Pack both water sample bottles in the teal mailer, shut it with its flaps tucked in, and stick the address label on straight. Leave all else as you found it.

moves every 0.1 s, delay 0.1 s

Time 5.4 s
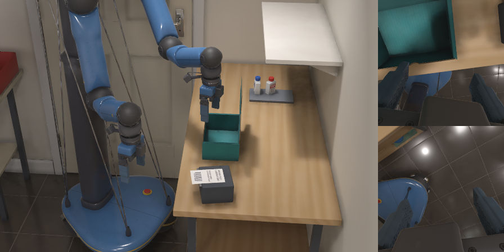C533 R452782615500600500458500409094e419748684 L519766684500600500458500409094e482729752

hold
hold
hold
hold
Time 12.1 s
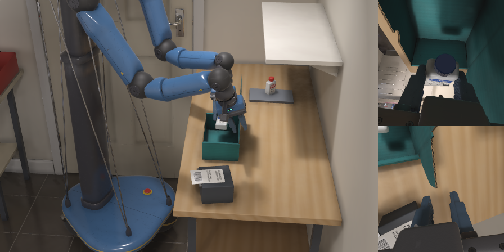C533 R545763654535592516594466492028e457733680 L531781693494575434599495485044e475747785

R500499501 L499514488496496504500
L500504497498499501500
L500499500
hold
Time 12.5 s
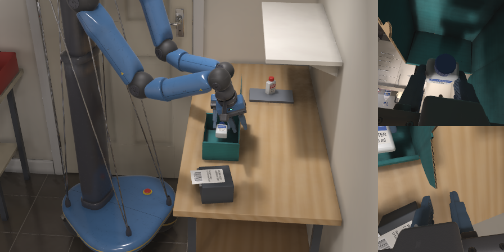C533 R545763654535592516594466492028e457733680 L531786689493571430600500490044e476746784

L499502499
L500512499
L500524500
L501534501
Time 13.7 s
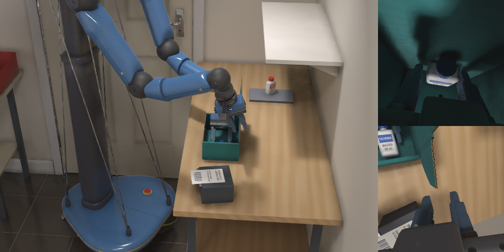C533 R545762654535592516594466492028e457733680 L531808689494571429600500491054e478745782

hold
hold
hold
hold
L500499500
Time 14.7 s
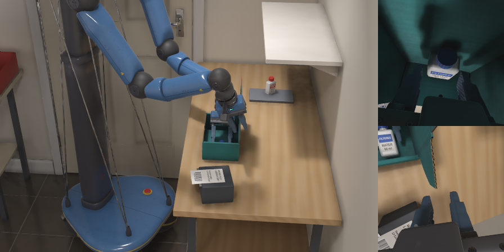C533 R545763654535592516594466492028e457733680 L531802689493571430600500491054e477746782

L499454521509513490500
L499468534514520485500
L500486544518526481497
L500497548520529479500
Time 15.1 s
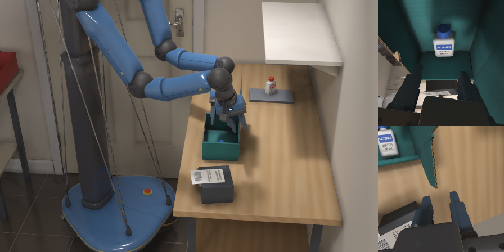C533 R545763654535592516594466492028e457733680 L531786700492582443593486467054e475747785

L501499548521530478500
L502498548521530478500
L502498549521530478500
L503498548521531479500
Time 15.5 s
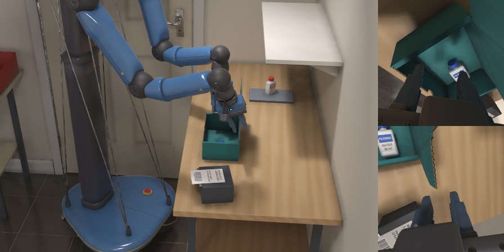C533 R545763654535592516594466492028e457733680 L532785721504596472562476425051e472748788

L505498547522532481500
L507498546523532483500
L509499544523532485500
L511500541524533489500
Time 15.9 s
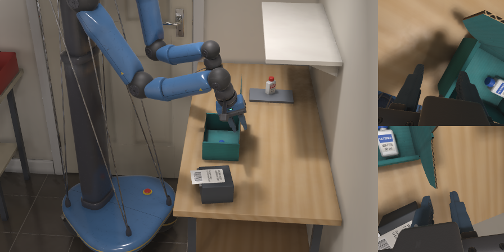C533 R545763654535592516594466492028e457733680 L534784741524597497515493401051e464750794

L513501539526534492500
L516502537527533494500
L518502535527532497500
L519503532528531500500
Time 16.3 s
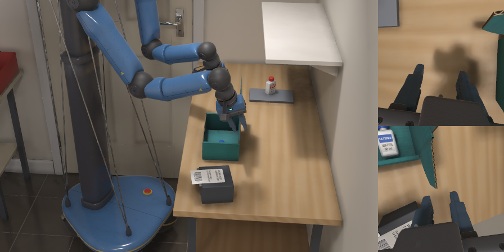C533 R545763654535592516594466492028e457733680 L540785757538591517467530411051e460751798

L520503530529530502500
L522504527530528505500
L523504525531527506500
L524504523532526508500
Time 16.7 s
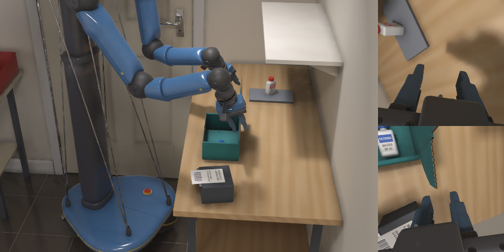C533 R545762654535592516594466492028e457733680 L548786769545583534437556447051e460751798

L525505521533525509500
L526505519533524509500
L526505519533523509500
L527504518533523510500
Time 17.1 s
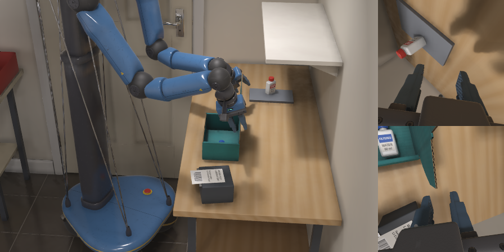C533 R545763654535592516594466492028e457733680 L561788779553565555418557512051e465750795

L527504517533523510500
L528504516533523510500
L527505515533523510500
L523505513528520508500
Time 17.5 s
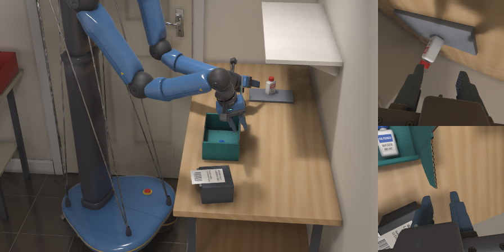C533 R545763654535592516594466492028e457733680 L573790787565544562425525561051e469749794

L519504509522516506500
L510502505513509504500
L503500502
L500500500500501500500
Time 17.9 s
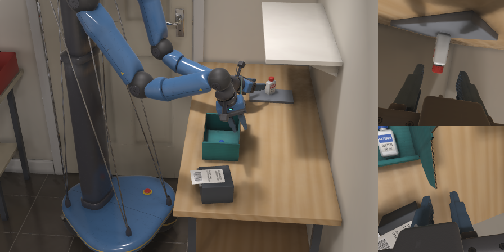C533 R545763654535592516594466492028e457733680 L580791790574532559437499578051e470749794

hold
hold
L507504506502501497500
L516510513504503494500
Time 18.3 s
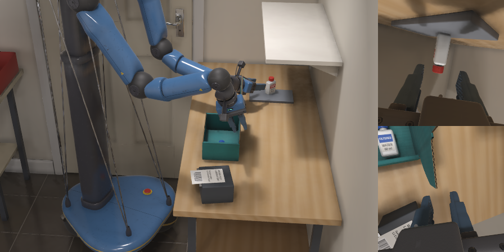C533 R545763654535592516594466492028e457733680 L580792791574532559438500579051e470749794

L522513518505505493500
L525514520505505493500
L525511519503503495500
L523508516501501498472
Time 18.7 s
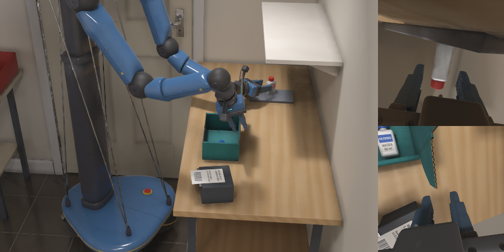C533 R545763654535592516594466492028e457733680 L590797799580520556443500582051e477748793

L516504511
L508501506
L502500502
hold
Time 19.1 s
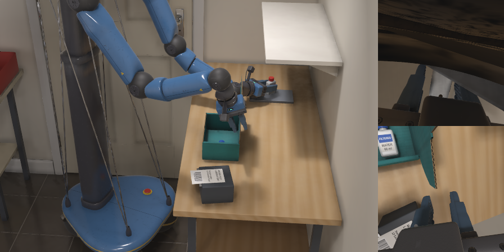C533 R545763654535592516594466492028e457733680 L596799803581519556443500582039e485745793

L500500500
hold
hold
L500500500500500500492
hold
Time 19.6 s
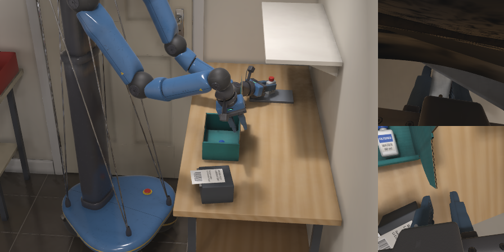C533 R545763654535592516594466492028e457733680 L596799803581519556443500582030e485745792

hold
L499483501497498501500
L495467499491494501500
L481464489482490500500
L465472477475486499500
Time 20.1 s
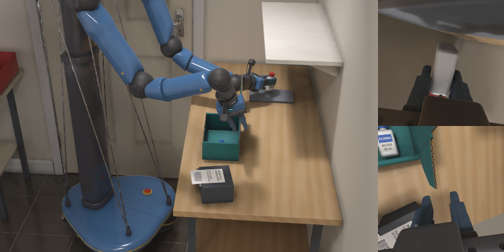C533 R545763654535592516594466492028e457733680 L595790802577526558438508578031e480747794

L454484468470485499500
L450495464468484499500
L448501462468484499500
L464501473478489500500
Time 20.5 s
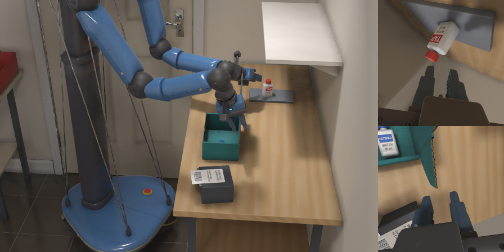C533 R545763654535592516594466492028e457733680 L574784788565551556424539552022e469750795

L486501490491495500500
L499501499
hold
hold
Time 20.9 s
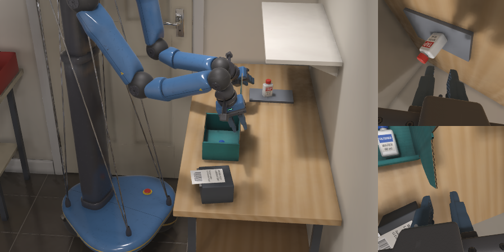C533 R545762654535592516594466492028e457733680 L568785783561559553421545541022e465750796

hold
L501503503508507499530
L504506507516515498500
L505509510522521496500
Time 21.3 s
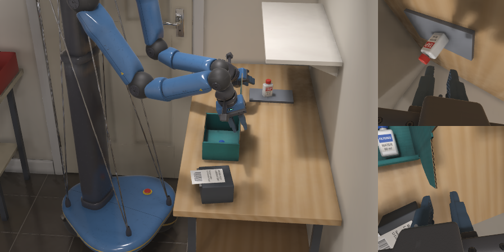C533 R545763654535592516594466492028e457733680 L569786784565554553424542550023e465750796

L506510510526524495500
L506511510527525495500
L506512509527525496500
L504511507524523496500
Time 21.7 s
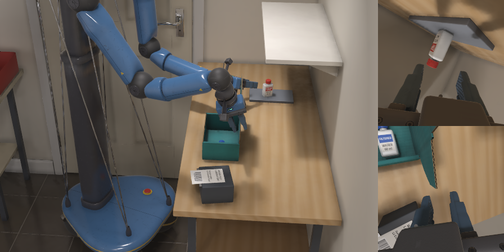C533 R545763654535592516594466492028e457733680 L571790788585530542451520585052e456751802

L503508505519518497500
L501505502511510499500
hold
hold
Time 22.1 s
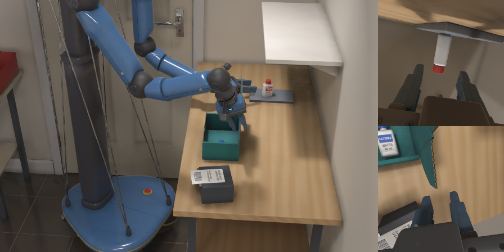C533 R545762654535592516594466492028e457733680 L572794790594519528471499596052e451751805

hold
L515504505500501499500
L531509510500502499500
L540510513
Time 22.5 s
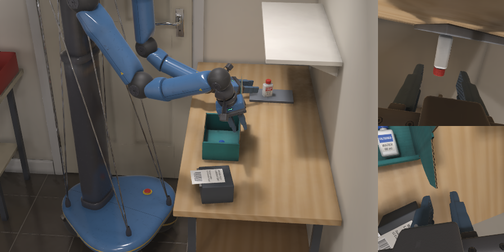C533 R545762654535592516594466492028e457733680 L577795791594518527472500596052e453751804

L540510512499501501471
L528506508
L512502504
L503500502
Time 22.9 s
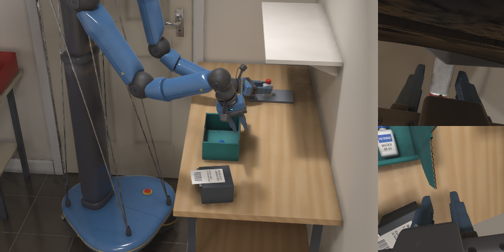C533 R545763654535592516594466492028e457733680 L591799795595519526473500596041e467750800

hold
L499499500
hold
L500500500501500500492
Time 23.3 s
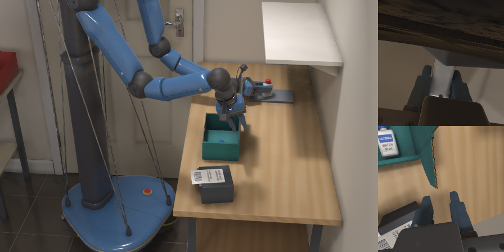C533 R545762654535592516594466492028e457733680 L591799795595519526473500596030e468750800

hold
hold
hold
hold
L500484500496497501500
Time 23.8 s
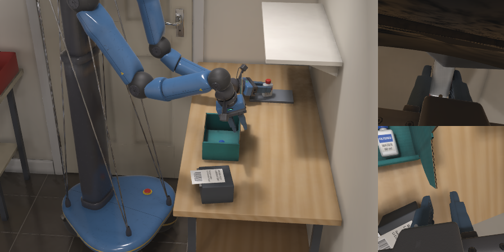C533 R545763654535592516594466492028e457733680 L591799796595519526473500596030e468750800

L497468500492493502500
L487465492487488503500
L475470483482484505500
L464482474478481507500
